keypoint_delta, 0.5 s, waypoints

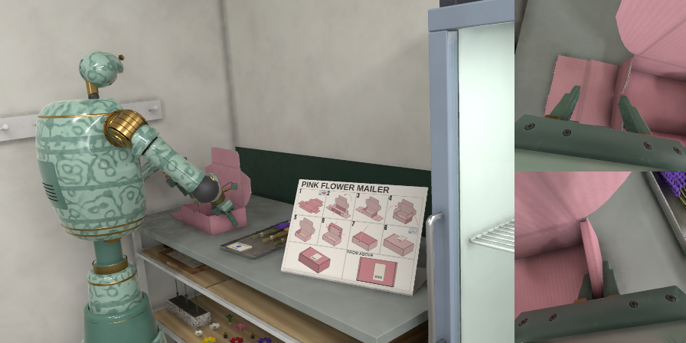R -149 607 2000, 39 88 27, 55 1 -84, 9. L -357 529 2240, 44 87 24, 53 -3 -85, 65. Base. Camera 635, -2 20 98, 100 9 0

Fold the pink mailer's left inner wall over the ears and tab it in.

R523502464504499498499499505 L484544532501500419462529498 B500500500
